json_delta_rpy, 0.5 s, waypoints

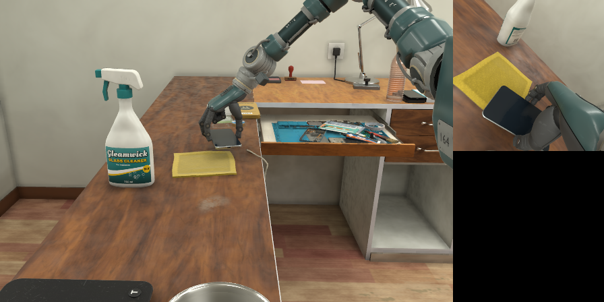R 502 -446 392, 0 1 -100, 98 22 0, 67, tips 15 3 124, 24 85 126, 6 86 125, -10 43 56, -22 41 51. Camera 461 655 759, 3 -94 -35, -100 -3 0

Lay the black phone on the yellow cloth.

{"arm": {"position": {"x": 41.8, "y": 84.2, "z": -14.5}, "rotation": {"roll": -0.1, "pitch": 0.1, "yaw": -5.1}, "grip": 0.54, "thumb": {"thumb_x": 0.8, "thumb_y": 15.8, "thumb_z": -0.1}, "index": {"index_x": -0.8, "index_y": -8.6, "index_z": -0.2}, "middle": {"middle_x": 0.0, "middle_y": -7.2, "middle_z": -0.8}, "ring": {"ring_x": -0.1, "ring_y": 0.3, "ring_z": -0.2}, "little": {"little_x": 0.4, "little_y": 0.0, "little_z": 0.0}}}
